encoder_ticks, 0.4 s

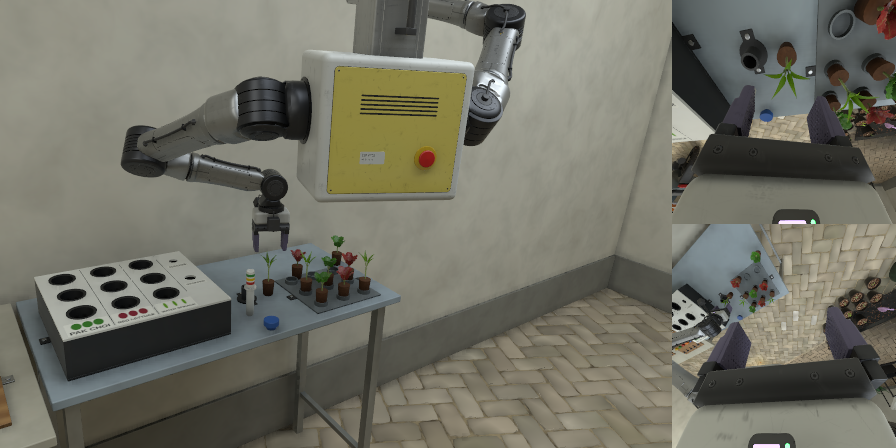R joints 131 37 -112 83 121 -98 41, 545 -248 654, 0 0 -100, 0 -100 0, 94. L joints 63 43 -103 124 55 -77 88, 338 155 159, 0 1 -100, 0 -100 -1, 66. Torso joints 509. Base. Camera -1007 407 706, 90 -29 -33, -29 -96 7
3535,2473,771,2989,3419,929,2517,94,2761,2532,875,3454,2674,1173,3047,66,509,0,0,2048

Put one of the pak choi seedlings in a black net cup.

3535,2474,771,2990,3420,930,2518,94,2786,2371,914,3292,2748,1161,3044,66,510,0,0,2048
